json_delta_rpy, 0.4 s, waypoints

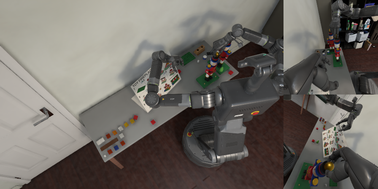R 422 -6 370, 1 0 -100, -11 99 0, 22, tips 15 28 124, 24 64 125, 6 65 125, -10 40 61, -21 39 55. L 351 297 380, -39 -33 -86, -64 77 0, 39, tips 15 -9 124, 15 -84 125, 6 -43 74, -10 -40 66, -22 -39 60. Base. Camera -483 598 1684, 46 0 -89, -15 -99 -8

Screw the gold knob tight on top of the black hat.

{"right": {"position": {"x": -0.1, "y": 0.8, "z": 0.2}, "rotation": {"roll": 0.6, "pitch": 0.3, "yaw": -46.1}, "grip": 0.08, "thumb": {"thumb_x": 3.0, "thumb_y": 24.0, "thumb_z": -8.0}, "index": {"index_x": -2.6, "index_y": -13.7, "index_z": -3.8}, "middle": {"middle_x": 0.1, "middle_y": -10.8, "middle_z": -4.0}, "ring": {"ring_x": 0.0, "ring_y": 0.9, "ring_z": -3.6}, "little": {"little_x": -0.3, "little_y": 1.0, "little_z": -2.6}}, "left": {"position": {"x": -0.1, "y": 0.8, "z": -0.3}, "rotation": {"roll": 0.1, "pitch": 0.0, "yaw": 0.0}, "thumb": {"thumb_x": 0.0, "thumb_y": -0.1, "thumb_z": 0.0}, "index": {"index_x": 0.1, "index_y": -0.6, "index_z": 0.0}, "middle": {"middle_x": 0.0, "middle_y": -0.1, "middle_z": -0.7}, "ring": {"ring_x": 0.0, "ring_y": 0.0, "ring_z": 0.1}, "little": {"little_x": 0.2, "little_y": 0.0, "little_z": 0.1}}, "base": {"forward": 0.0, "left": 0.2, "turn_left": 0.0}}
